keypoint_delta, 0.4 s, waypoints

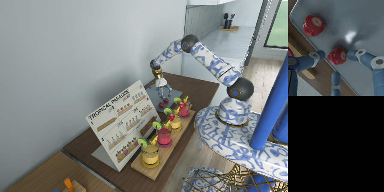R 133 641 1032, 28 93 -25, 22 19 96, 46, tips 0 -31 147, 27 16 147, -27 16 147. Base. Camera 691, -2 52 85, 100 4 0

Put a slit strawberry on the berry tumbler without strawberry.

R503515497501501505498499496t500500500i499499500m501499500 B500500500
